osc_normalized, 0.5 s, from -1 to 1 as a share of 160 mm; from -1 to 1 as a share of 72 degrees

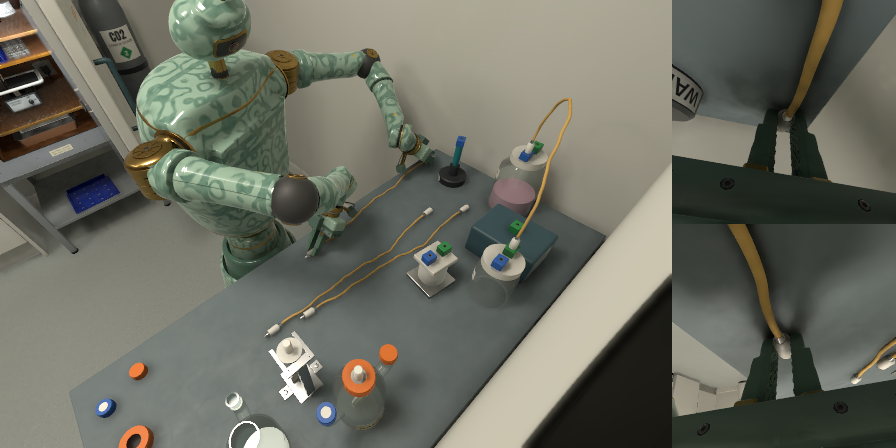R 327 -88 16, -20 -55 -81, 94 -35 0, 14. L 515 443 16, 37 59 -72, -86 50 -3, 14. Base. Camera 687 -574 772, -33 59 -74, 90 43 -6

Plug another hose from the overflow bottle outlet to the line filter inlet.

[0.145, 0.023, 0.376, 0.096, -0.033, -0.006, 1.00, -0.046, -0.158, 0.287, -0.093, 0.060, 0.003, 1.00, 0.000, 0.000, 0.000]
